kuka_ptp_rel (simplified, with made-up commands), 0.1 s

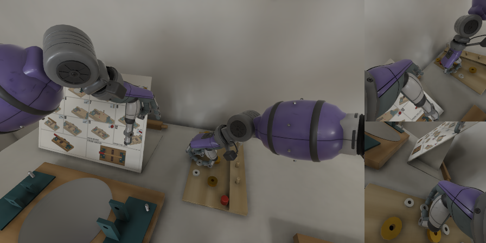R joints 119 18 -114 80 108 -31 -19, 550 56 4, 1 0 -100, 32 95 0, 7, tips 18 31 106, 18 62 108, 6 44 65, -10 42 57. L joints 95 64 -50 126 69 -83 41, 480 202 183, -1 -2 -100, -96 26 0, 72, tips 15 12 123, 15 -106 124, 6 -43 77, -10 -40 66. Torso joints 411. Base. Camera 178 22 447, 78 20 -59, 25 -97 0

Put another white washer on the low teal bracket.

R: GRIP(2.8)
L: GRIP(71.5)
